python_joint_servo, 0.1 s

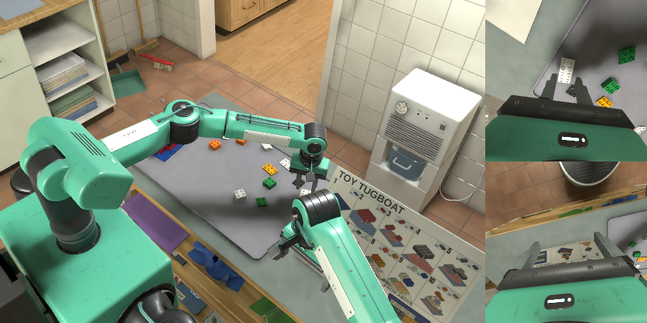R joints 100 65 -78 131 -73 103 -111, 405 -278 255, 0 0 -100, 0 100 0, 110. L joints 88 1 -98 49 93 -82 77, 734 -27 60, 0 0 -100, -48 88 0, 37. Torso joints 600. Base. Camera -74 -566 1158, 49 50 -72, 72 -69 1
right.servo_j([1.742, 1.134, -1.354, 2.294, -1.267, 1.798, -1.939])
right.gripper.move(0.110)
left.servo_j([1.529, 0.011, -1.713, 0.854, 1.629, -1.431, 1.339])
left.gripper.move(0.037)
torso.move(0.600)
base.move(0.000, 0.000, 0.000)

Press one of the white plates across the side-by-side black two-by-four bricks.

left.servo_j([1.523, 0.010, -1.714, 0.854, 1.625, -1.426, 1.339])
